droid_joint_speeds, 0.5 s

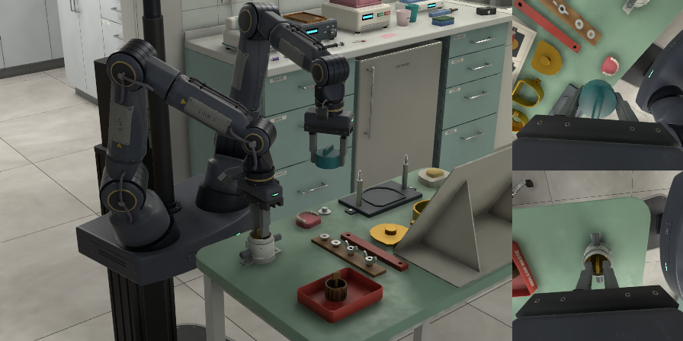R joints -42 23 -22 103 -11 62 128, 410 -97 933, 1 0 -100, -98 20 -1, 19. L joints -56 16 -43 94 -8 79 127, 409 153 1026, 0 0 -100, -93 -36 0, 61. Torso joints 426. Camera 1432 -1237 1742, -62 68 -40, 75 67 -1

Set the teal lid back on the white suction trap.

[-0.02, -0.04, 0.00, -0.05, -0.01, 0.10, 0.00, 0.79, -0.01, 0.00, 0.00, 0.00, 0.00, -0.01, 0.01, 0.57, 0.000]
